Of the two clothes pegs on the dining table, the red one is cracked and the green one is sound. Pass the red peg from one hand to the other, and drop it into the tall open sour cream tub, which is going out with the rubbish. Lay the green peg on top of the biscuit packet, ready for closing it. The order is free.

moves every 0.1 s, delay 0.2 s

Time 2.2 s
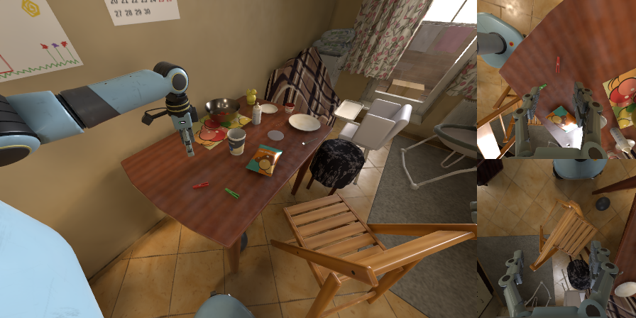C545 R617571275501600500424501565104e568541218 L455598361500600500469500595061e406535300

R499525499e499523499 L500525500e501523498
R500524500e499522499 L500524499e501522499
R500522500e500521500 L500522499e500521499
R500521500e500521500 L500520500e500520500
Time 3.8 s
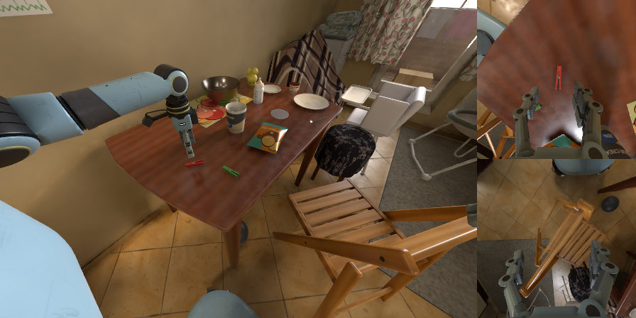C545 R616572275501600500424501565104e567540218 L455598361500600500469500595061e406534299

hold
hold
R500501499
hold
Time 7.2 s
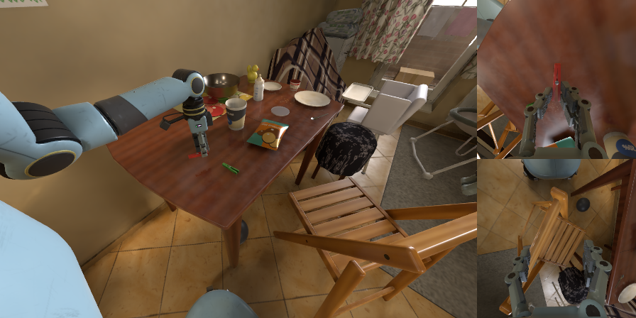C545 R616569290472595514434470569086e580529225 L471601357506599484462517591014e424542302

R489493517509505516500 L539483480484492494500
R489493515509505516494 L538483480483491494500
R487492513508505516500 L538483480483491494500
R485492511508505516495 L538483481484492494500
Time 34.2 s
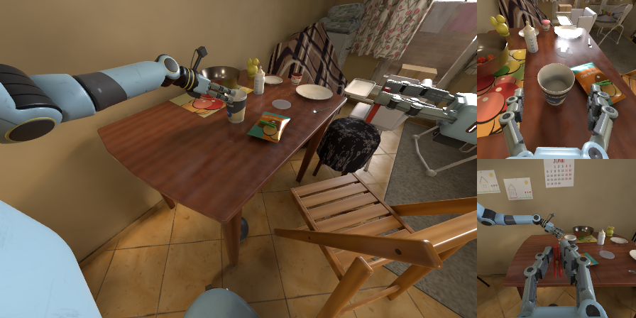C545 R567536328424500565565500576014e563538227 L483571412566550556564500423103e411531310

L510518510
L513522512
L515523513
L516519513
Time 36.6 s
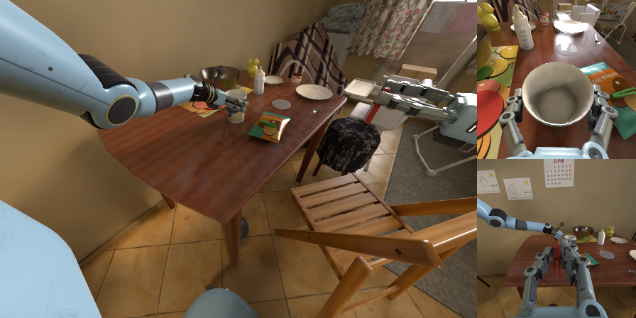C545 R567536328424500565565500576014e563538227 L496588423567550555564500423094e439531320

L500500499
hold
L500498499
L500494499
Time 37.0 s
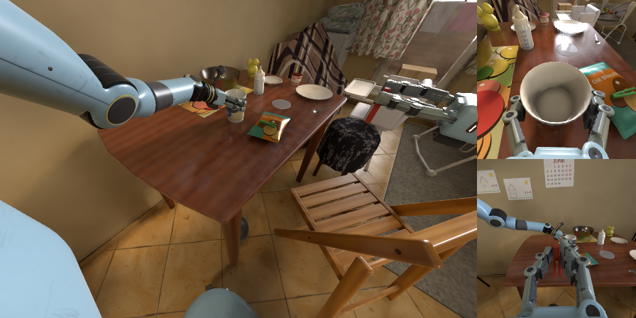C545 R567536328424500565565500576014e563538227 L496588423567550556564500423087e439531320

L501486499
L502478497500501500500
L506472490500504500500
L513471482500508500500
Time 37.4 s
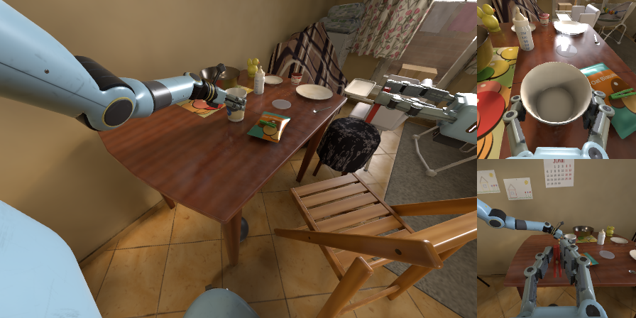C545 R567536328424500565565500576014e563538227 L496584423567550555564500423087e436532318

L521473473501511500500
L529477463501514499500
L533481457500517499500
L535484455500519499500
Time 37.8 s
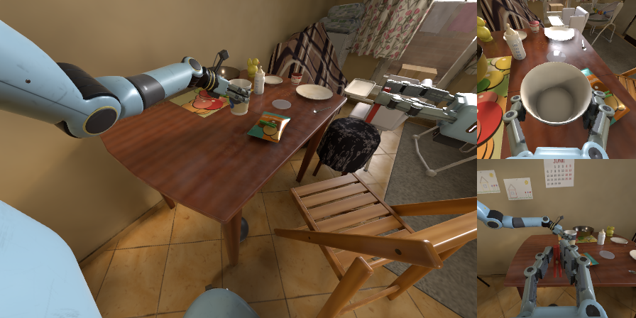C545 R567536328424500565565500576014e563538227 L503573414572550547554501416087e430535314

L536485454500519500500
L536487453500519500500
L536488453500519499500
L536489453499519499500
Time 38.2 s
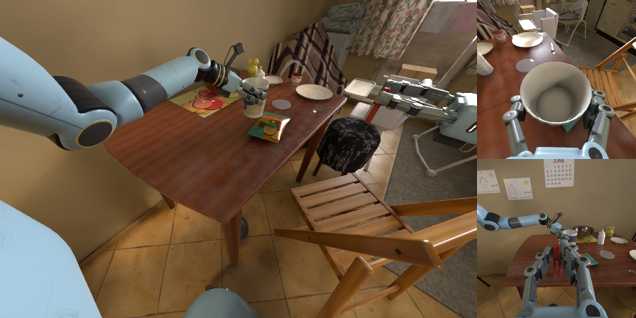C545 R567536328424500565565500576014e563538227 L518566395582550527531501405087e432538310

L536491453500519500500
L535493453500519500500
L535494452500519499500
L536495452500520499500
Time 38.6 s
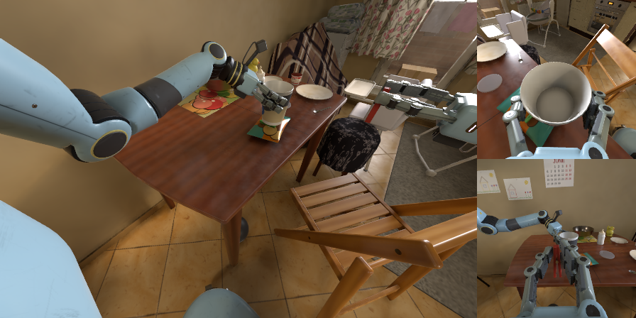C545 R567536328424500565565500576014e563538227 L533563375586551504504501400087e441541307

L536497452500520499500
L536499452499519500500
L535501452499519500500
L534503453500519500500
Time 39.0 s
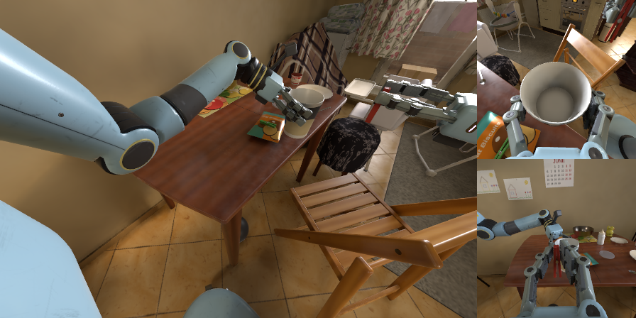C545 R567536328424500565565500576014e563538227 L548562354584550480476500403087e456543302

L533503456500518500500
R499500500 L529504460500516500500
R499503500 L522504468500513500500
R499508499 L514503479500508499500
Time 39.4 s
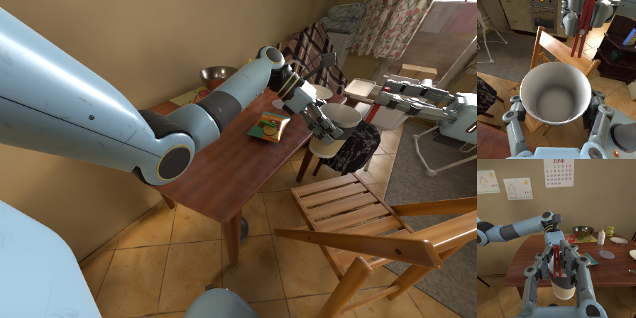C545 R567536328424500565565500576014e563538227 L563563335576550458452500413087e472542297

R500512499 L507502489500504500500
R500515500 L503500496500502500500
R500514500
R500510500
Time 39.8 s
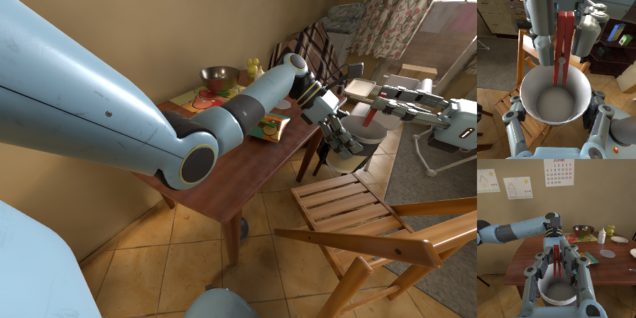C545 R567541328424500565565500576014e563538227 L568565327571550450442500418087e477541296

R500506499
hold
hold
hold
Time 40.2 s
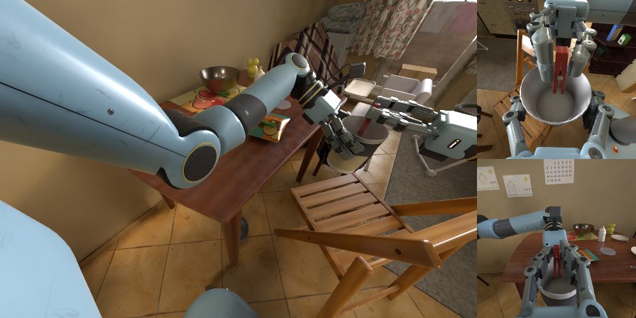C545 R567544328424500565565500576014e563538227 L568565327571550450442500418087e477541296

hold
R499499500
hold
R499499499
hold
L500499499
hold
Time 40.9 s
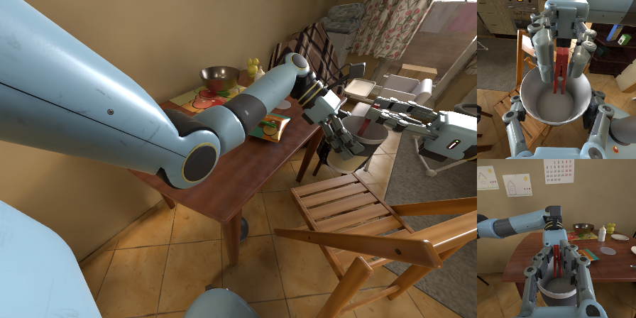C545 R567544327424500565565500576014e563538227 L568565327571550450442500418087e477541296

R500499500500500500520
hold
hold
hold
hold
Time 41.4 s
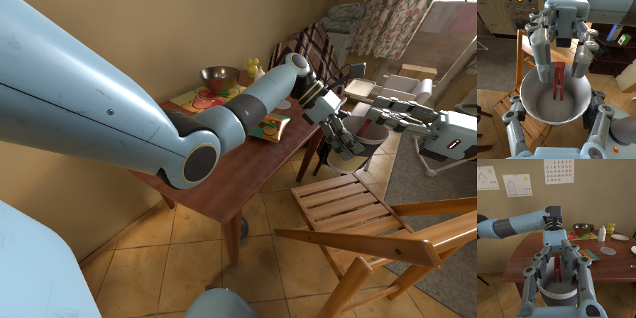C545 R567544328424500565565500576031e563538227 L569565327571550450442500418087e477541296

hold
R503496497500500500505
R507492493500500500527 L499499501
R513487488 L496498505500498500500
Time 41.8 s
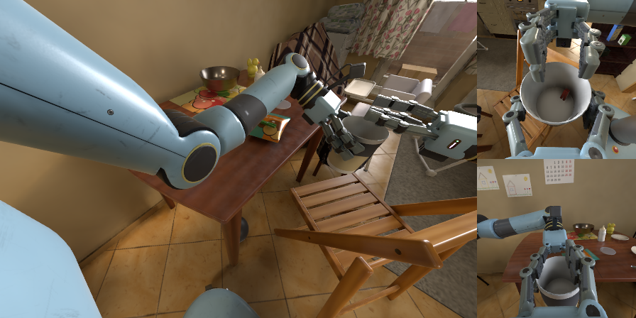C545 R567544327424500565565500576034e563538227 L569565327571550450442500418087e477541296

R519483483500500500540 L491496511500495500500
R522482481500500500537 L484494520500492499500
R521483481501500500537 L478493529500488499500
R516487486 L472494538500485500500
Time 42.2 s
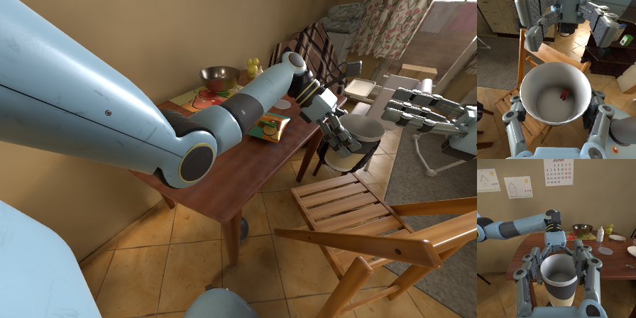C545 R574538322424500565565500576074e568539222 L566564331573550454446500416087e472542297

R510492491 L468495543500483500500
R504496496 L466496544500482500500
R501499498 L466497545500482499500
L466499545500482499500
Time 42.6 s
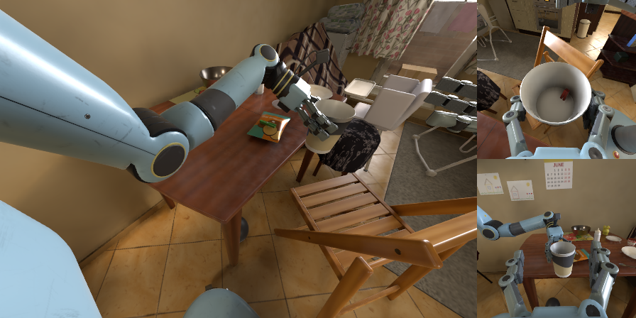C545 R581533316424500565565500576104e572539219 L551562350583550474471500404087e457543302

L466501545500482500500
L466502545500482500500
L466503545500482500500
L466506545500482500500
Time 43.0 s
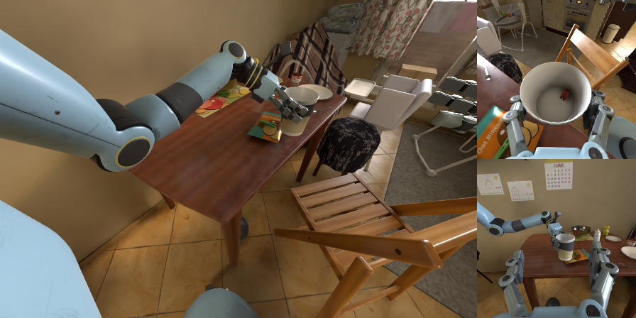C545 R581533316424500565565500576104e572539219 L539562367587550494493500400087e442541307

L466508545501482500500
L465509545501482500500
L465510545500481500500
L465512544500481501500
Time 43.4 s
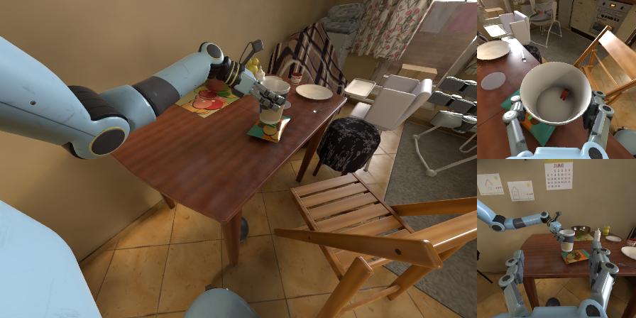C545 R581533316424500565565500576104e572539219 L524564387585549517519500402087e433538311

L466514544500482501500
L466516543500482500500
L467517542500483500500
L472520536501485501500
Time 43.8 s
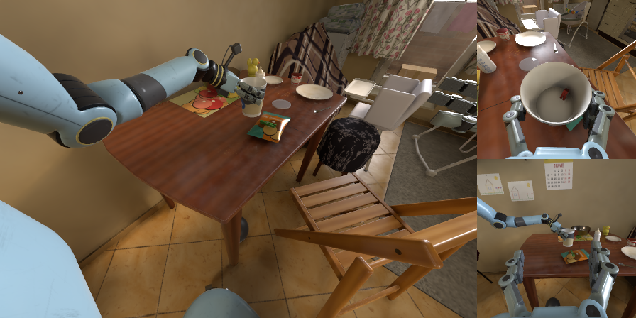C545 R581533316424500565565500576104e572539219 L509570407578550538545499411087e430535314

L477524529501487501500
L485526519500491501500
L492525510500495500500
L498521503
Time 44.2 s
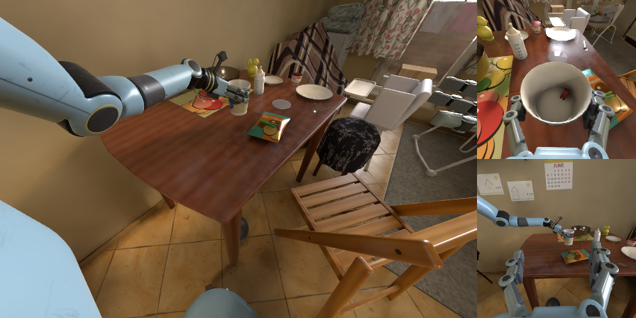C545 R581533316424500565565500576104e572539219 L497579421568549554562500421087e434532318

L500516500
L501509499
L501505499
hold
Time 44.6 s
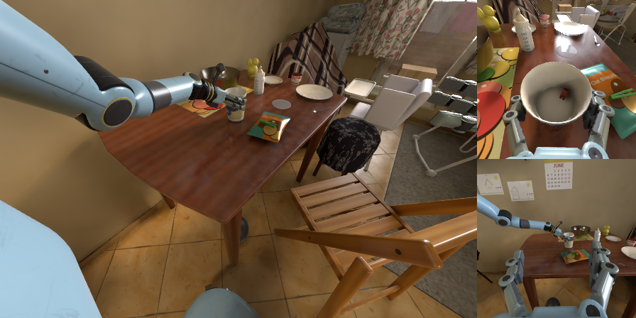C545 R581533316424500565565500576104e572539219 L496587423567549556564500423087e439531319

hold
hold
L500501499500500500510
hold
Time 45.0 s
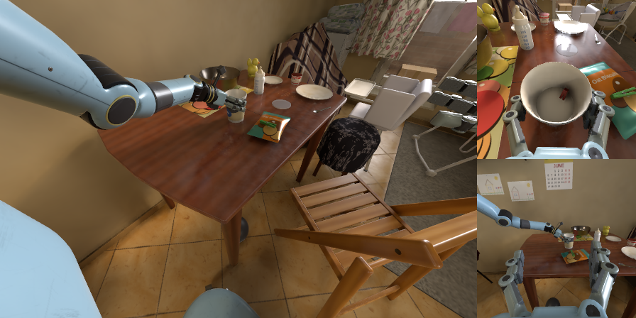C545 R581533316424500565565500576104e572539219 L496588423567550556564500423087e439531320

hold
hold
L498498499
L496497497
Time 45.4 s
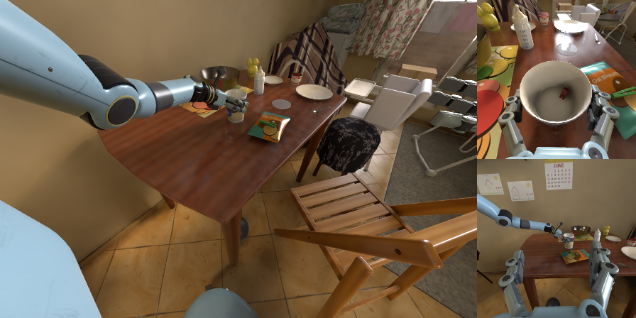C545 R581533316424500565565500576104e572539219 L496588423567550556564500423103e439531319

L492494494
L488490490
L483484486
L479478483
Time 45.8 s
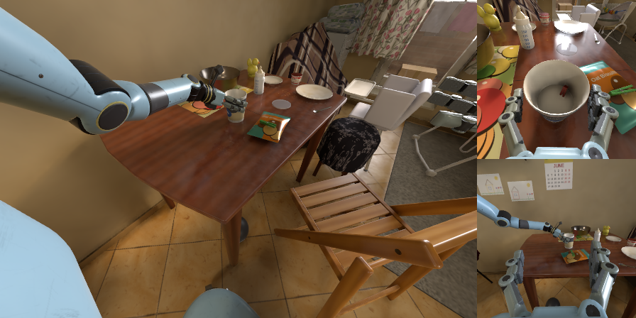C545 R581533316424500565565500576104e572539219 L493586420566550556564500423104e433533316

L477472481
L477467481500500500500
L479466482
L482469485
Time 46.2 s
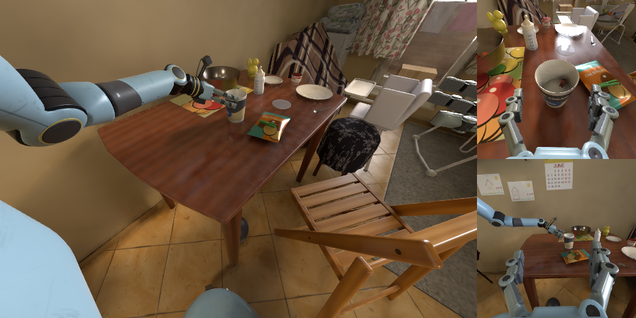C545 R581533316424500565565500576104e572539219 L483574413566550556565500424104e413532310

L486475488
L491483492
L495491496
L498496499
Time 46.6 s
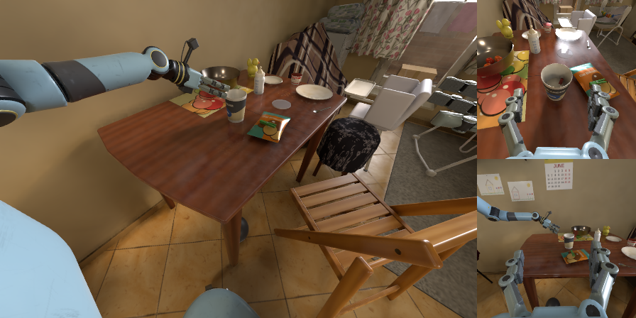C545 R581533316424500565565500576104e572539219 L477563407566550556564500423104e399524308

hold
hold
hold
hold
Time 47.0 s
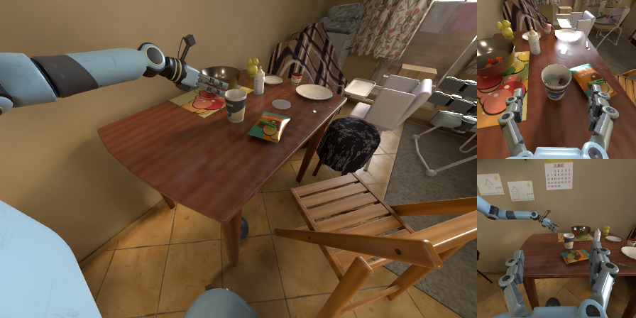C545 R581533316424500565565500576104e572539219 L477563407567550556564500423104e398523308

hold
hold
L500499499
hold
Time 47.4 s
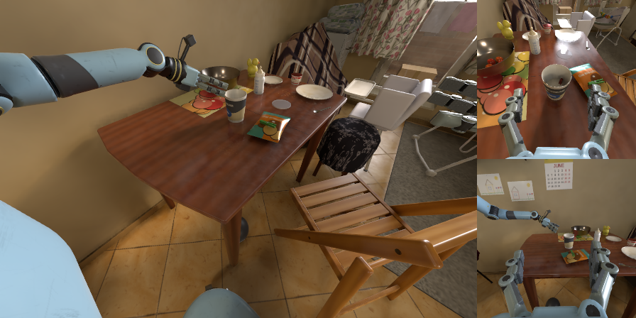C545 R580533316424500565565500576104e572539219 L477563407567550556564500423104e398523308

hold
hold
hold
hold
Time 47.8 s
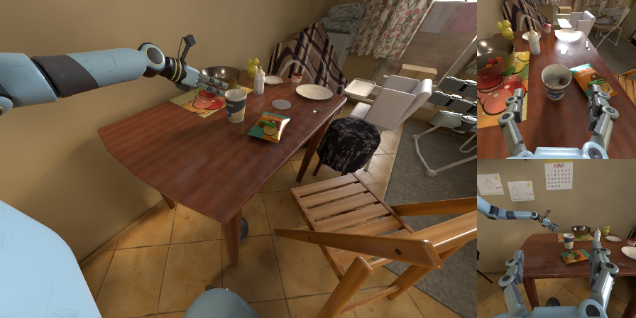C545 R580533316424500565565500576104e572539219 L477563407567550556564500423104e398523308

done
